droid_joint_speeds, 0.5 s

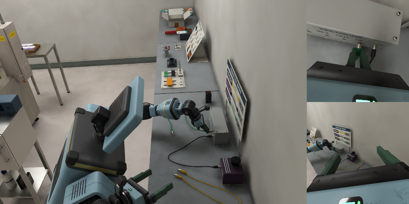R joints 55 68 53 138 -77 77 8, 329 -338 432, 86 50 -7, 50 -82 29, 110. L joints 93 39 -49 84 -127 79 23, 692 282 56, 53 -9 -85, -17 -99 0, 13. Torso joints 369. Base. Camera 301 -937 1163, 5 82 -57, 99 -12 -9

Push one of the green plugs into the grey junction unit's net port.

[0.00, 0.00, -0.01, 0.00, -0.01, -0.01, 0.00, 0.00, 0.03, -0.05, -0.01, -0.09, -0.01, -0.02, -0.04, 1.00, 0.000, 0.000, 0.000, 0.000]
